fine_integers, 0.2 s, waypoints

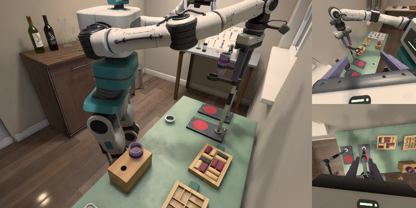R 599 -153 1109, -1 0 -100, -64 -77 0, 36. L 435 109 1285, 4 -83 -55, -100 -8 4, 128. Base. Camera 329 -816 1390, -7 82 -57, 99 12 5
59856,-15260,110935,-29504,10761,106,3600,43519,10904,128457,17084,-15434,8712,12800,0,0,0

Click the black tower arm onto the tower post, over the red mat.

59856,-15260,110335,-29506,10762,107,3600,43525,10909,128413,17087,-15432,8711,12800,11,-1,1
